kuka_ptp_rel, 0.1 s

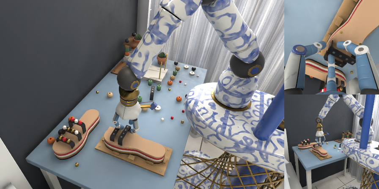R joints -34 37 10 111 -19 36 -34, 390 271 870, 4 -9 -100, -5 99 -9, 30, tips 0 -22 147, 19 11 147, -22 12 148. Torso joints 564. Base. Camera 145 742 1490, 29 -70 -65, -90 -43 6

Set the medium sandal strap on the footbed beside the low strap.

PTP_REL {A1 0.19, A2 -1.07, A3 0.44, A4 -0.19, A5 0.43, A6 1.28, A7 -0.30}
GRIP(27.9)
SET_thumb({thumb_x 0.0, thumb_y 3.1, thumb_z 0.0})
SET_index({index_x -2.4, index_y -2.1, index_z -0.1})
SET_middle({middle_x 4.2, middle_y -1.9, middle_z -0.9})
